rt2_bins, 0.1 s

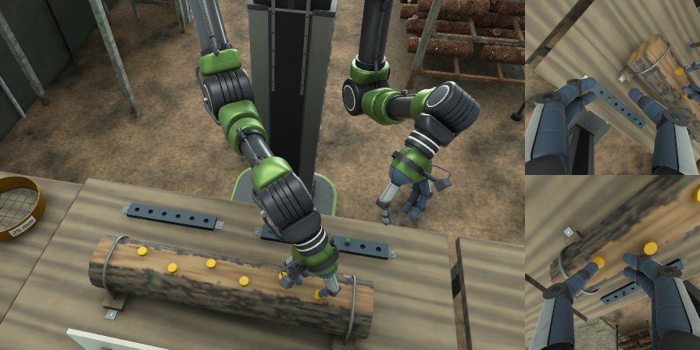R 639 169 168, 1 1 -100, -49 -87 -1, 35, tips 0 -30 148, 12 22 147, -12 22 147. L 480 328 232, 34 3 -94, 61 -77 19, 46, tips 0 32 145, 12 -31 147, -12 -31 147. Base. Camera 993 160 945, -61 -15 -78, -21 98 -2

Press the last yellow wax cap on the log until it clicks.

0 118 119 137 133 123 124 148 128 135 128 128 128 128 128 128 128 128 128 128 128 128 128 162 128 128 128 128 128 128 128 128 128 128 128 128
